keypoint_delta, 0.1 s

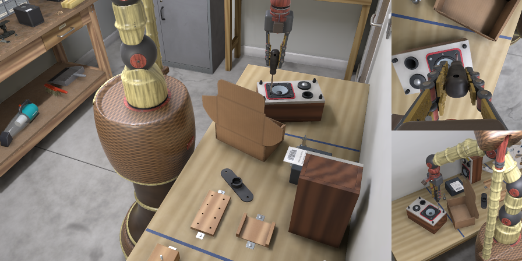R 244 665 1119, -2 100 -1, -98 -1 19, 29. Base. Camera 935, -5 66 75, 100 7 0

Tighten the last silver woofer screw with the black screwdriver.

R499501500489500523509499477 B500500500
